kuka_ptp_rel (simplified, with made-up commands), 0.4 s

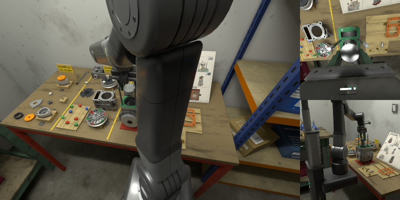R joints -42 12 103 -6 60 -135, 392 182 1076, 13 -1 -99, -2 -100 0, 59. Torso joints 474. Base. Head 9 46. Camera -90 13 1517, 69 10 -72, 15 -99 0

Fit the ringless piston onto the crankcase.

PTP_REL {A1 -0.17, A2 0.68, A3 1.04, A4 -0.13, A5 -1.70, A6 0.39}
GRIP(55.1)
